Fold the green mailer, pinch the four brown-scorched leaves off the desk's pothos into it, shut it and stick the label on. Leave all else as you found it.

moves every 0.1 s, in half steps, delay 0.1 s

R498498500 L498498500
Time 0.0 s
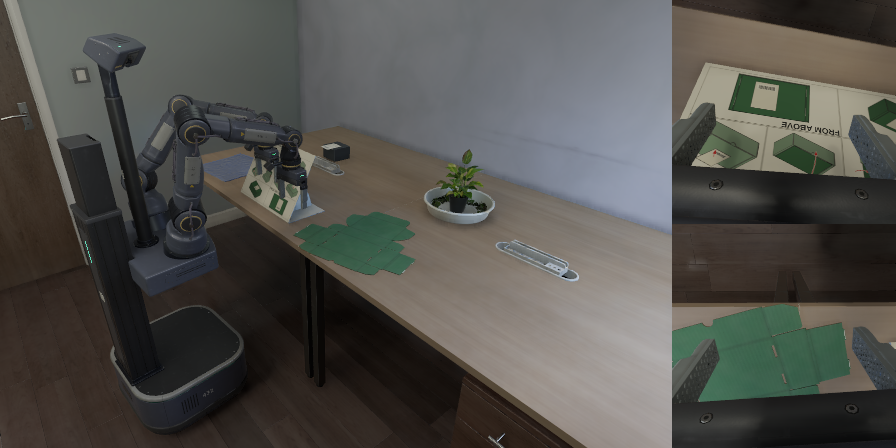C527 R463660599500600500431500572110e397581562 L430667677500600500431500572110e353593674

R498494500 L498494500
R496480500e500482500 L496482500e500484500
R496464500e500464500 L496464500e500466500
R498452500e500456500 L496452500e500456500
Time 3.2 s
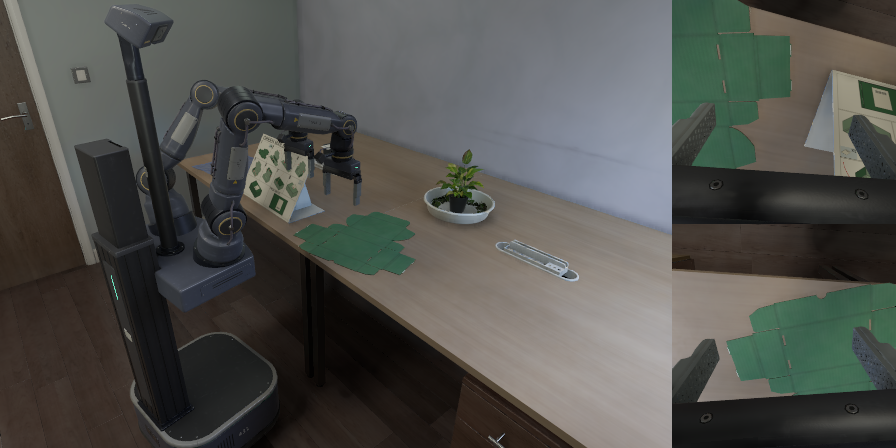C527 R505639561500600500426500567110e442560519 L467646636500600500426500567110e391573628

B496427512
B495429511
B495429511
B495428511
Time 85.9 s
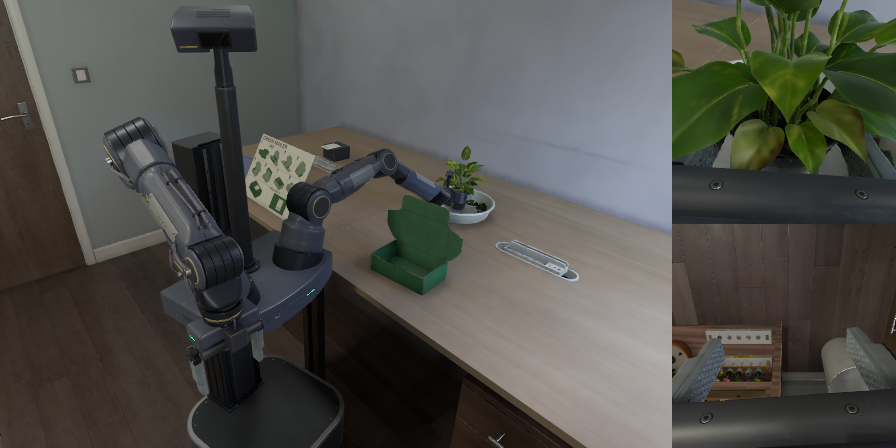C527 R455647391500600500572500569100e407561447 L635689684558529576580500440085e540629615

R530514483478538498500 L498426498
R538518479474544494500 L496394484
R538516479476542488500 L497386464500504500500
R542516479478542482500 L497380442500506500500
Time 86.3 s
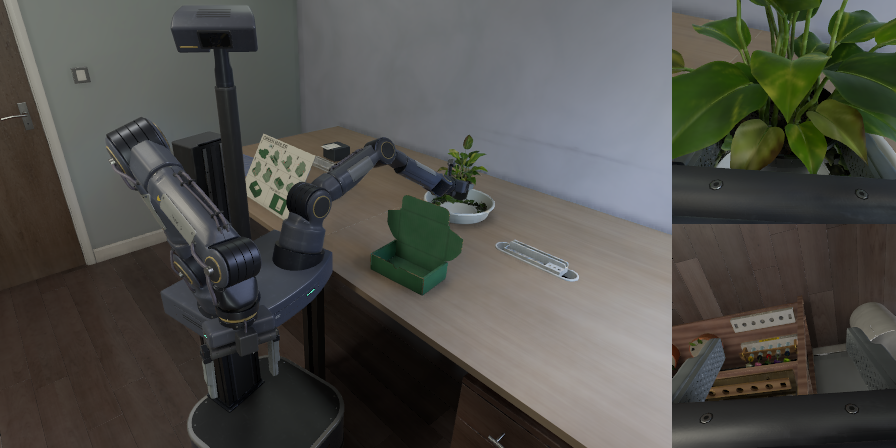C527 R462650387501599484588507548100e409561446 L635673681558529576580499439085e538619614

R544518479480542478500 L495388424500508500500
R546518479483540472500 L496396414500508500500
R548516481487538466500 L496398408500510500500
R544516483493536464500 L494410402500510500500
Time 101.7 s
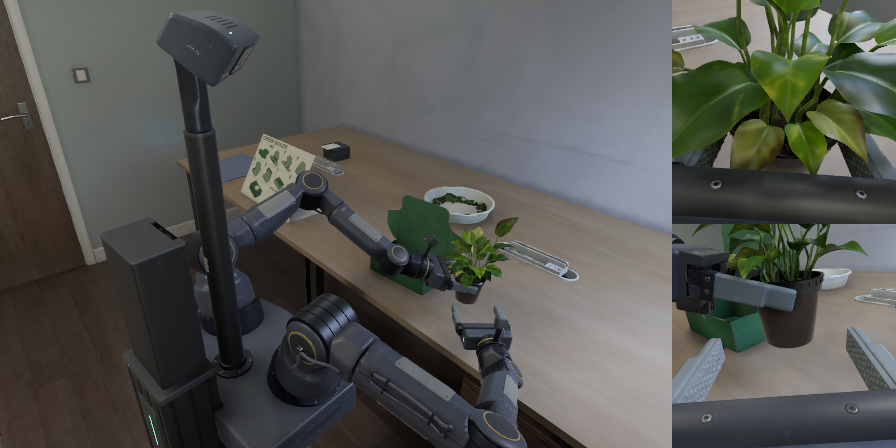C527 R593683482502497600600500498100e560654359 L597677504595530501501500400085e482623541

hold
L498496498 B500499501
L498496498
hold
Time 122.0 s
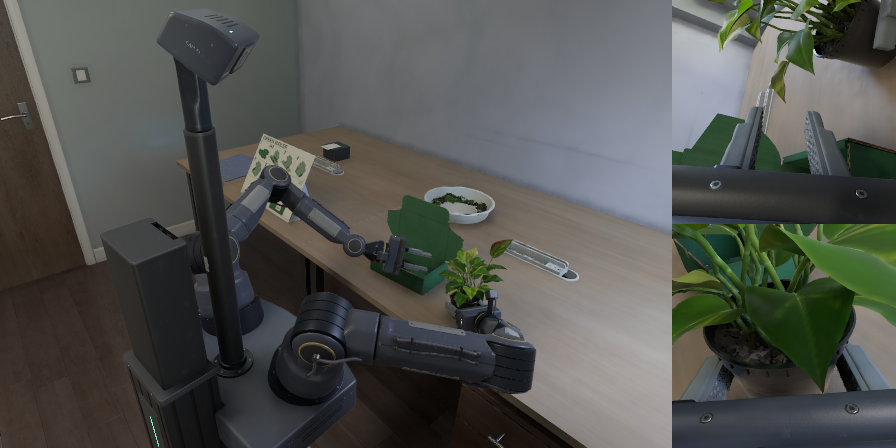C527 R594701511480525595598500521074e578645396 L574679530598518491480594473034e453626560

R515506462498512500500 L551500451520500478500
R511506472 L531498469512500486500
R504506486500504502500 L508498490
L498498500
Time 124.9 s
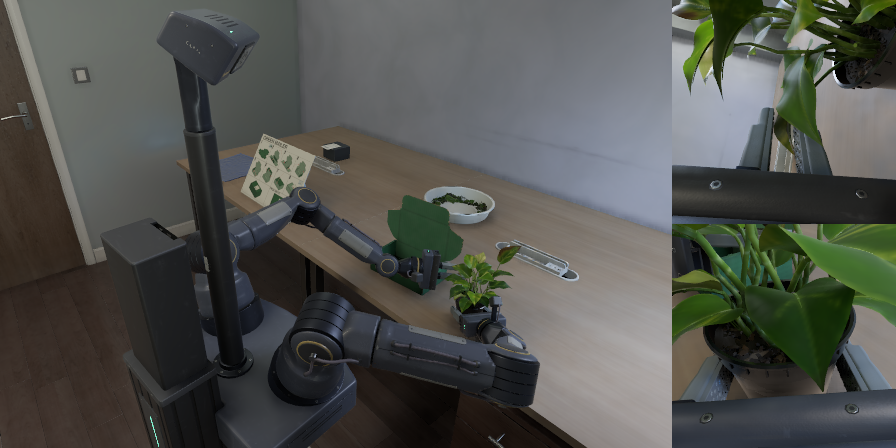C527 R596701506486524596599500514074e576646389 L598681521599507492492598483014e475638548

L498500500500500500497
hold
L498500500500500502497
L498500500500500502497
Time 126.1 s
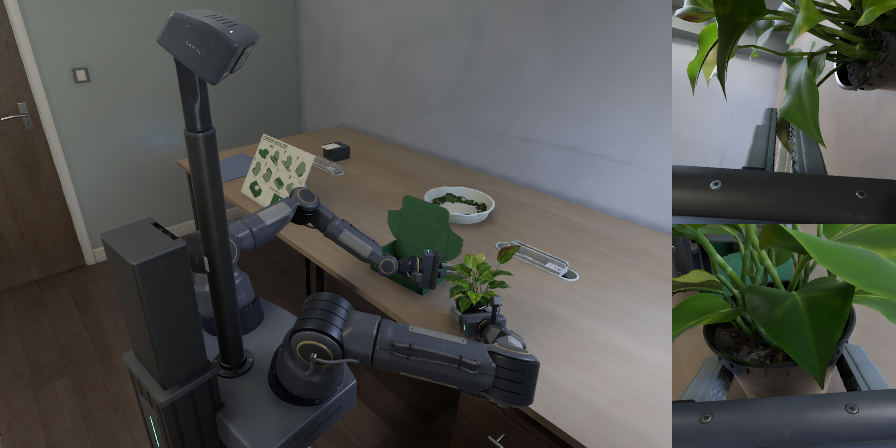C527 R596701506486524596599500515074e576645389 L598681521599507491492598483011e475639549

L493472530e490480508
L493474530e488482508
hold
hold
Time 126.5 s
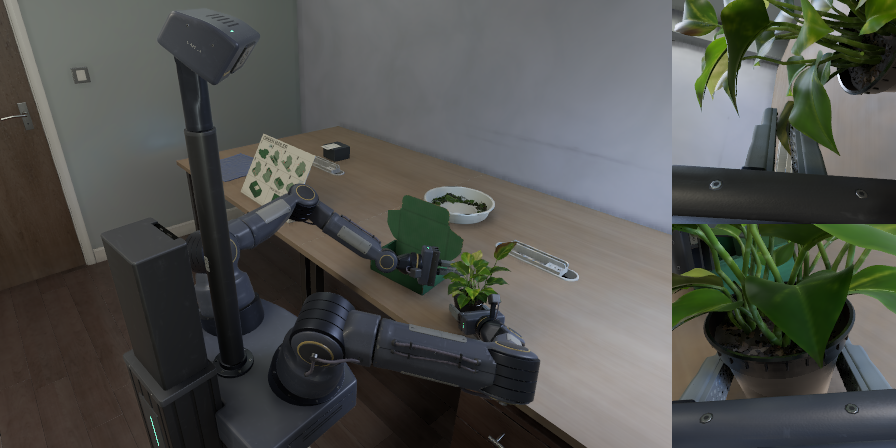C527 R595700507485524596599500516074e576645390 L597679522599509490490598483011e474636549

hold
L495472528
L495468530
L495468532500494494500
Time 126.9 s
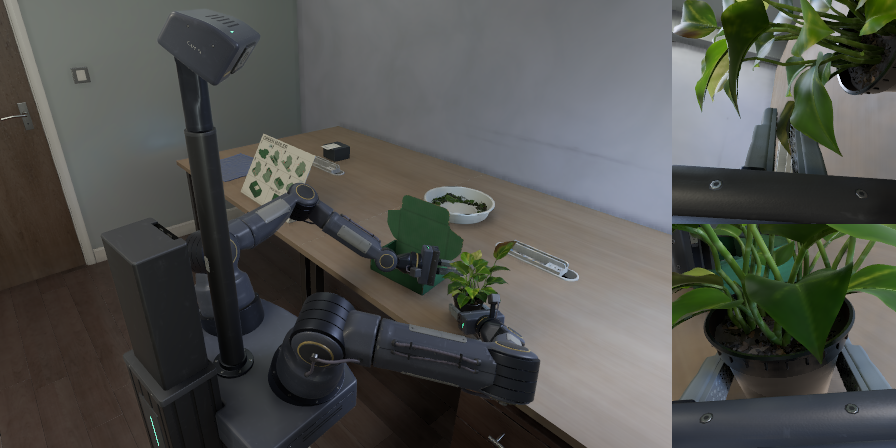C527 R595701507485524596599500515074e576645390 L597678523599509490490598484009e473636549

R502506492
hold
hold
hold
R498498500500500500500 L498498500
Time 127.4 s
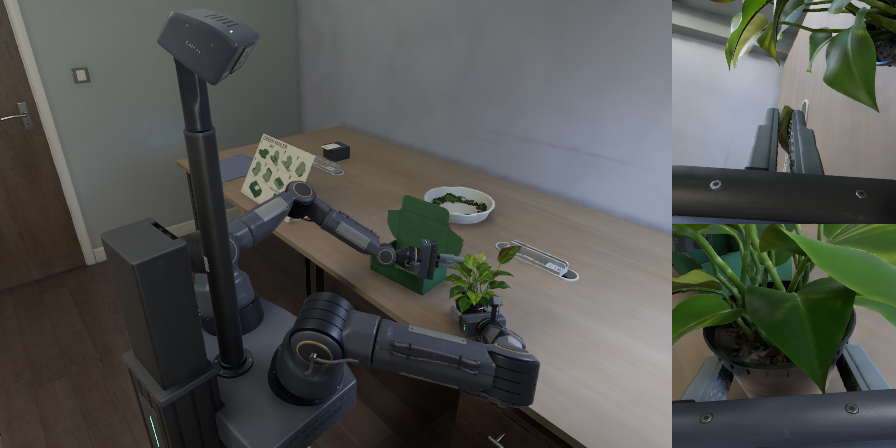C527 R596701505486525596599500514074e576645389 L597675526599507492492598483008e472635550

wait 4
R500502496 L496498498
R500504494 L494496498
hold
R500506494498502500500
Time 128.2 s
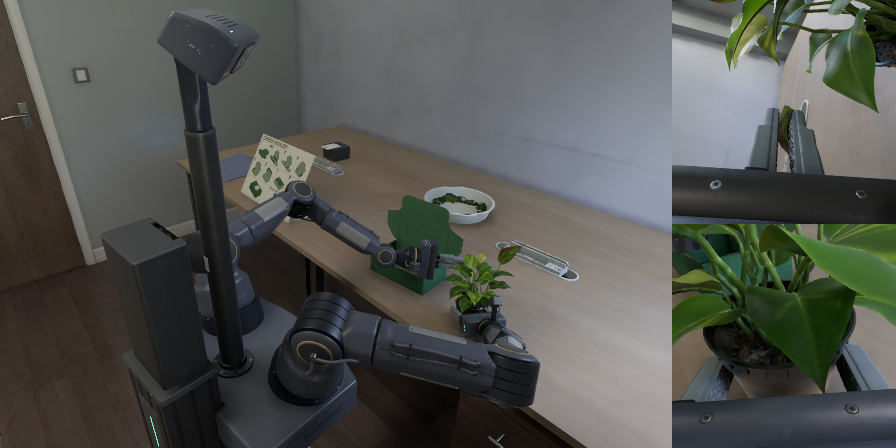C527 R596701505486524596599500514074e576645389 L596675526599507492492598483008e472634551

hold
hold
L498498500500500500497
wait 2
L498498500500500500508
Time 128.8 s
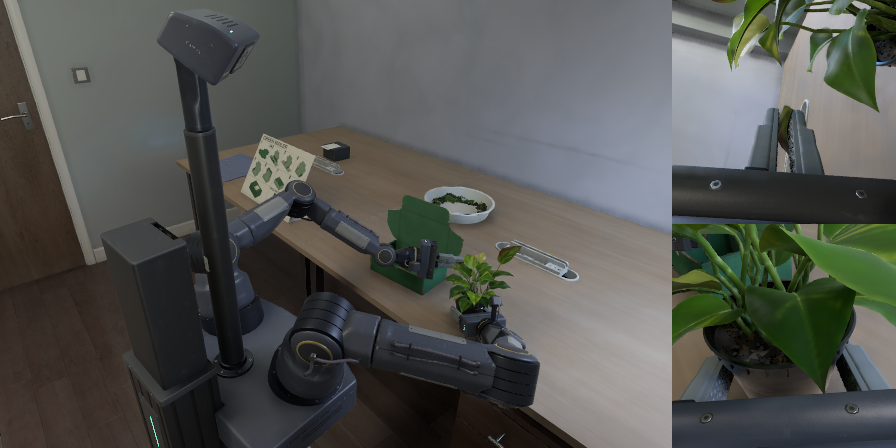C527 R596701505487525596599500514074e576645389 L596675526599507492492598483008e472634551

L492498502
L460494511498500504490
L425492527496498508500
L417496552490492514500
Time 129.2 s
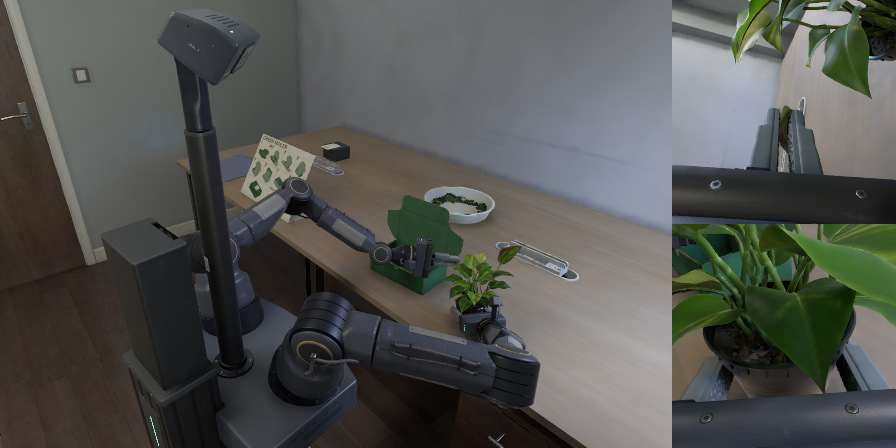C527 R596701505486524596599500514074e576645388 L591675528599509493490598482007e469632552

L425508569486488520500
L433518575482484526500
L455516551486488520500
L482506520
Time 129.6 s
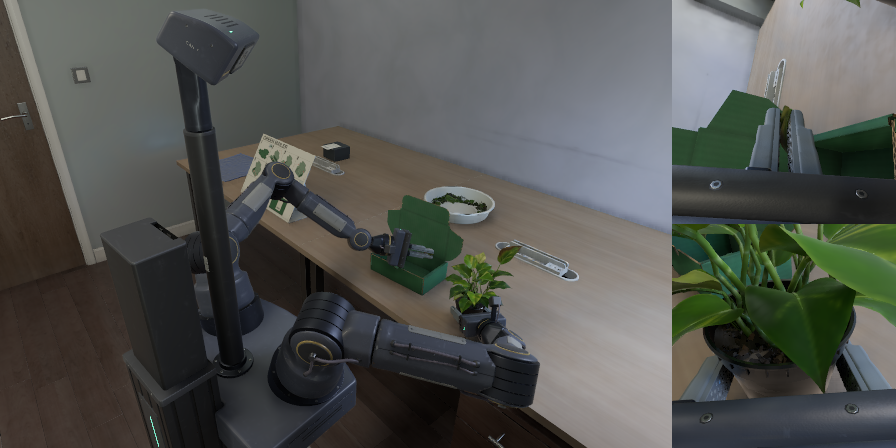C527 R596701505487524596599500514074e576645388 L575677542597523500478593470006e455622558

hold
L500498498500500500500
hold
hold
R498498500500500500500
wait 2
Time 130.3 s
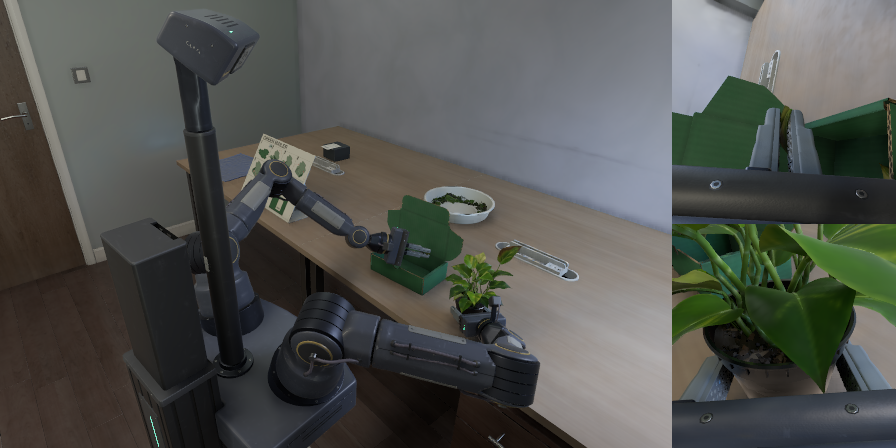C527 R596701505487525596599500514074e576645389 L574678543597525500476592468006e453620558

hold
hold
R500502496 L471520531486488522500
R500504496500502500500 L449538561471476541500
R498506506500508500500 L453536555469474545500
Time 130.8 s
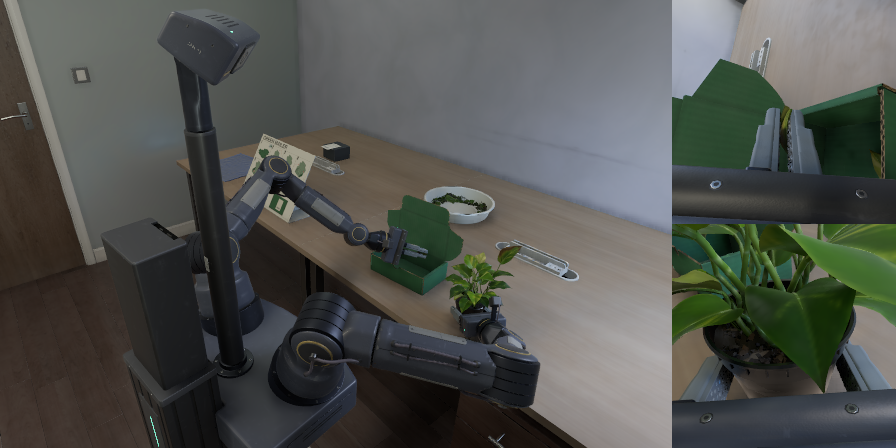C527 R596701505486524596599500514074e576645388 L571681548593535504469586460006e453617558

R496506518498516502500 L471530535471476541500
R492504526498520502500 L484526520473478540500
R489506530500520502500 L490526516475478538500
R489506532500518502500 L492534516475480540500
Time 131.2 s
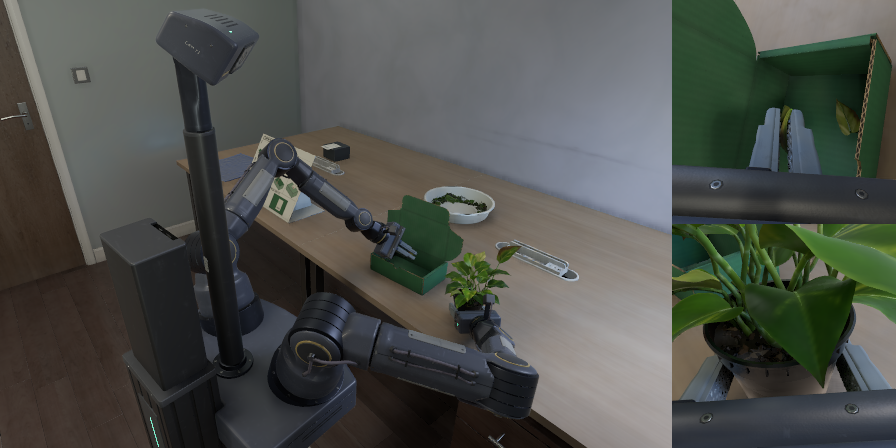C527 R596701508497525597600500504074e575649386 L565687554579560508456566440006e459601548

R489506530498518502500 L494542516477482538500
R487506532498518502500 L496552514485488528500
R487506528500518502500 L498552510496494518523
R490506518500512502500 L498534506
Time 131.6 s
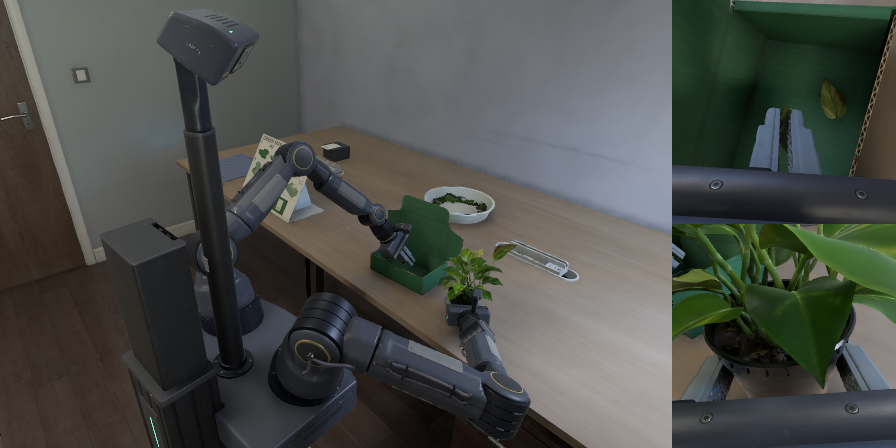C527 R595701514511524596599500489074e573660386 L564696557560580505450543425006e472598537

L498510502500500502500
hold
hold
hold
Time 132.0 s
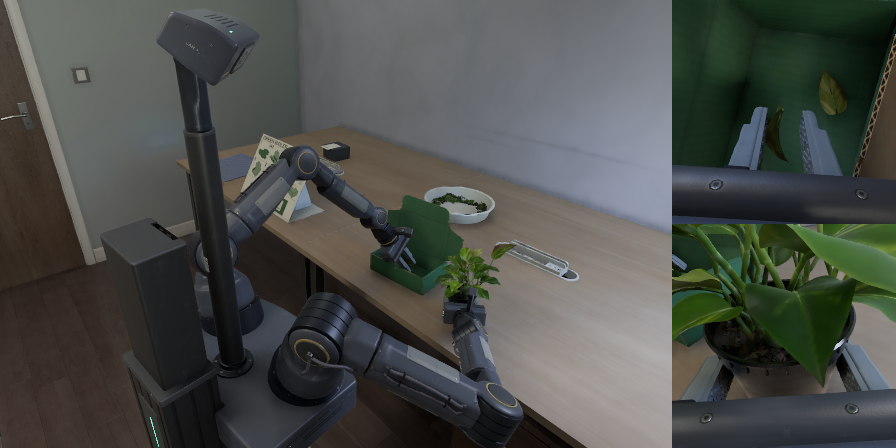C527 R594701516516524596599499484074e570667385 L564701558557582506449541424029e475600536

hold
hold
L498492498
L494454494500500494500
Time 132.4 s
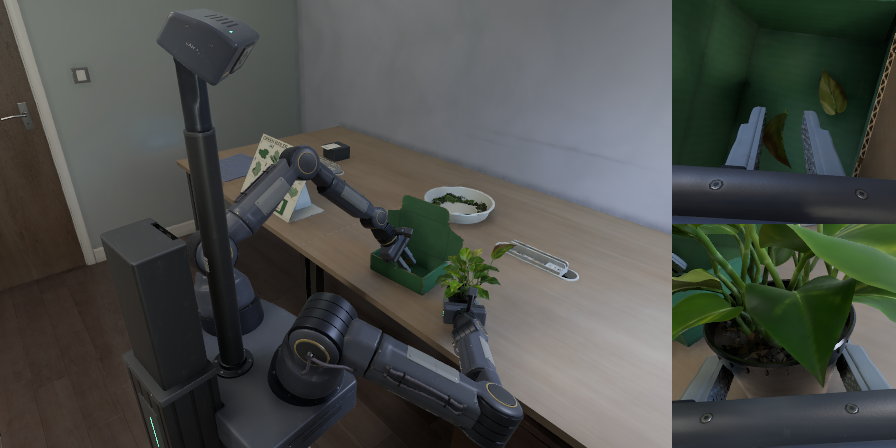C527 R594701516516524596599499484074e570667385 L564700558557582506449541424029e475600536

L488416484498498486500
L487416460488488476500
L489442436481480468500
L491468426475476466500
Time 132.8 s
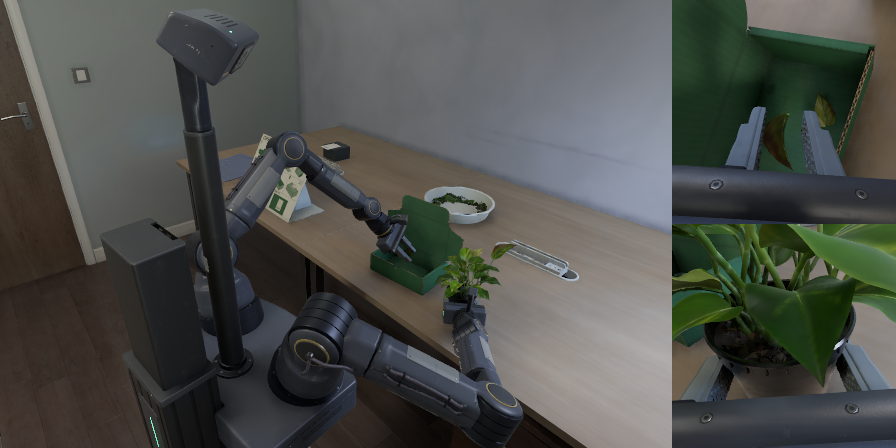C527 R594701516516524596599499484074e570667386 L563686552567574505460543419029e467591536

L491486426473476465500e457528551
L491492426473476465500e469548553
L493492422473476465500e477562554
L491492424473474465500e491576550
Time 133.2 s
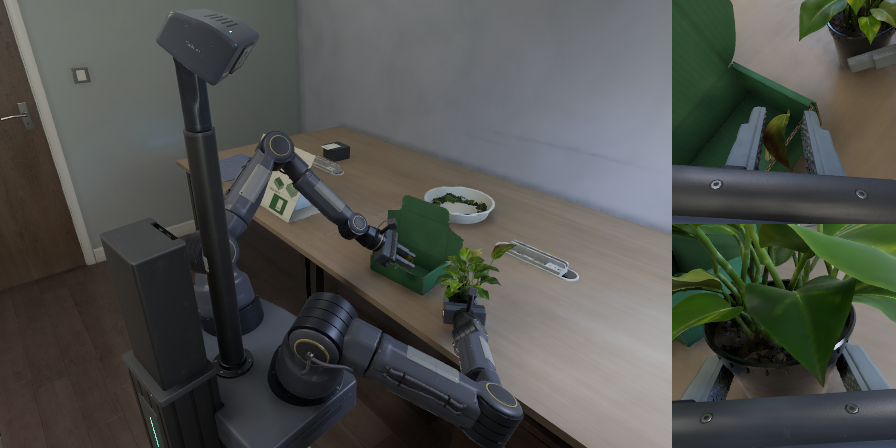C527 R594701516516524596599499484074e570667385 L561682535583555506486532407029e458595545

L491492426471474463500e503582542
L491492428473474465500e519590530
L489494428473474465500e534600519
L491494430473474463500e546604507
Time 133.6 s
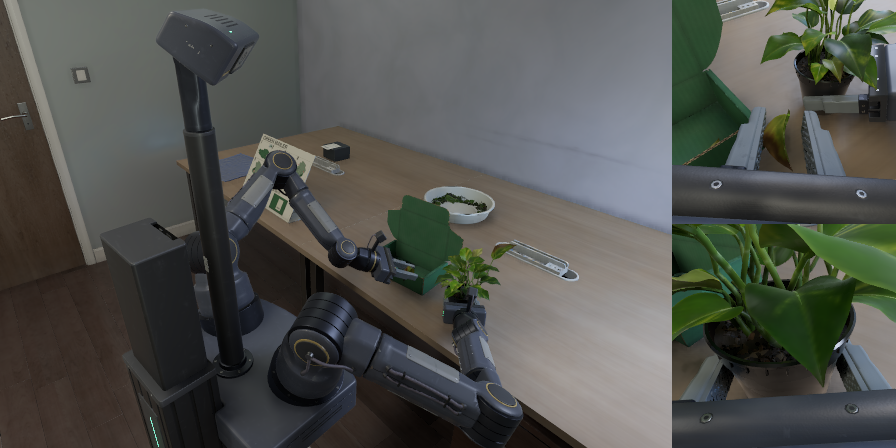C527 R594701516516524596599499484074e570667385 L560681519593535514511512401029e458612554

L497494432473474465500
L521496448479478472500
L543500471484484478500
L532500489490492486500
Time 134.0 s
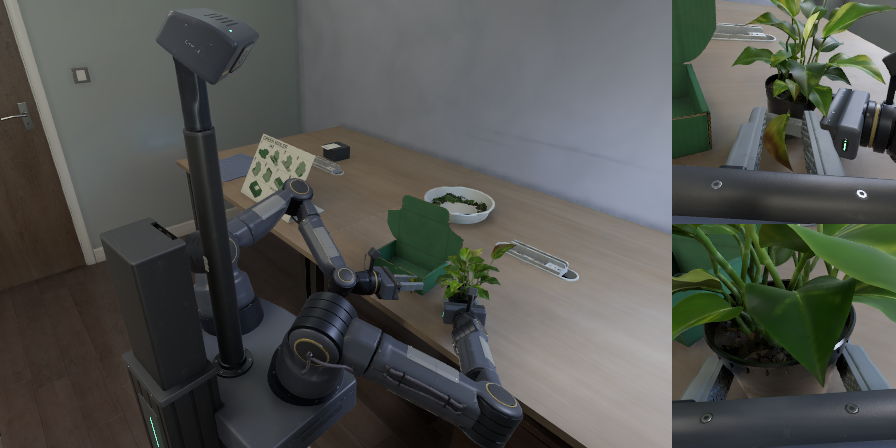C527 R594701516516524596599499484074e570667386 L562680506595517526528490405029e470633552

hold
hold
hold
L486492522506514514500
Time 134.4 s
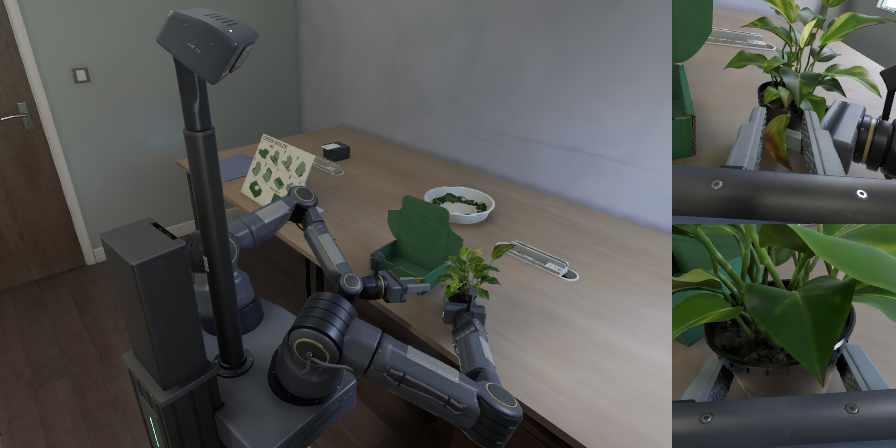C527 R594701516516524596599499484074e570667386 L565680506595514528530486406029e473638550

L471484545511528528500
L469484565511534532500
L477490574509534532500
L484496584511534530500
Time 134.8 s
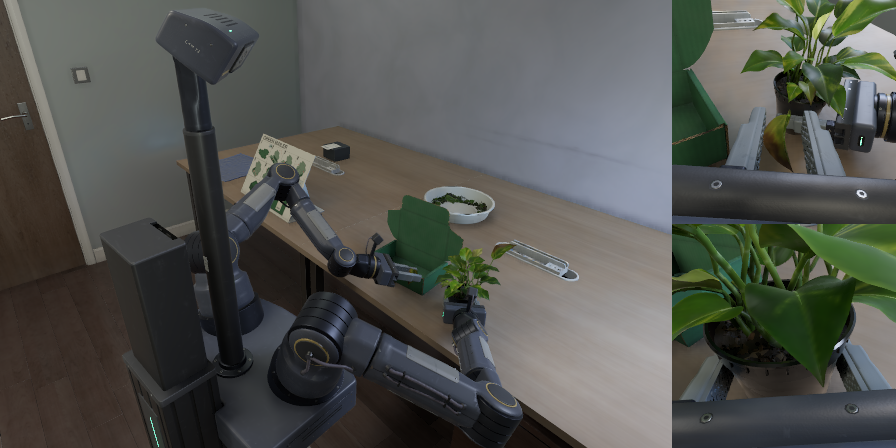C527 R594701516516524596599499484074e570667386 L561678516595531511512497401029e460622556

L490500590511532530500
L494502592509532530500
L494500590507532528500
L490504592509532530500
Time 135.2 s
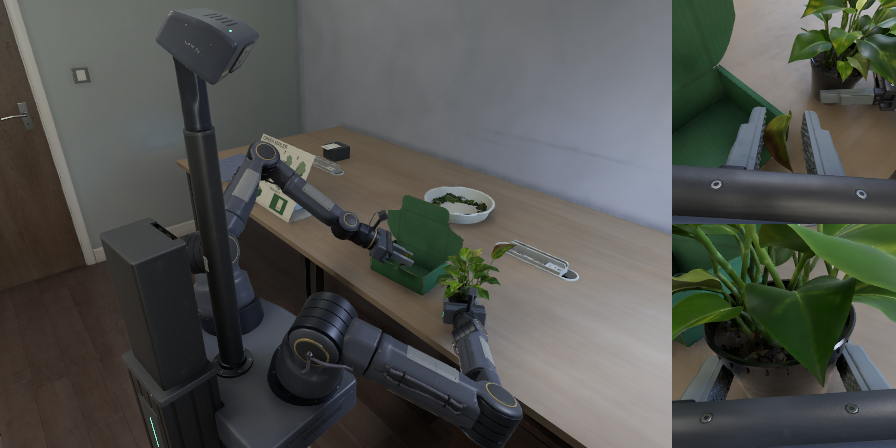C527 R594701516516524596599499484074e570667386 L559678536586551492488505401029e446606556

L488508588511532530500
L482514582511534532500e524504492
L475520576511534534500
L467526565509534532500
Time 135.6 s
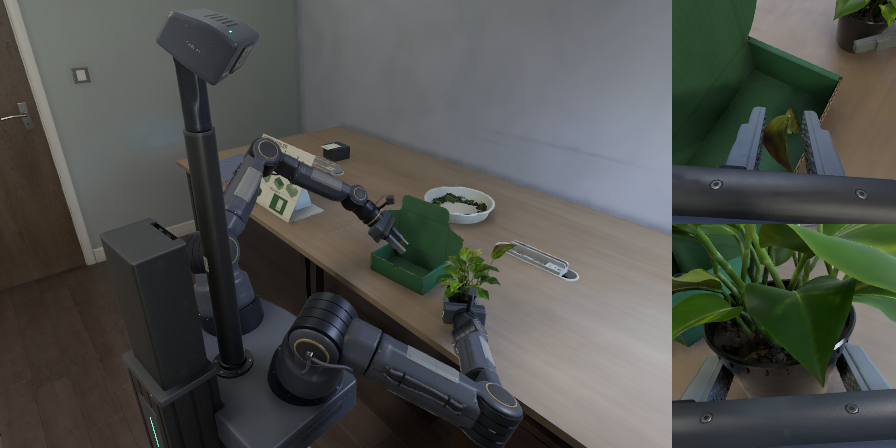C527 R594701516516524596599499483074e570667385 L556680555568570478463507408029e447602554

L465526555509534532500
L461532555511534532500
L463532547511530528500
L473538532508520520500
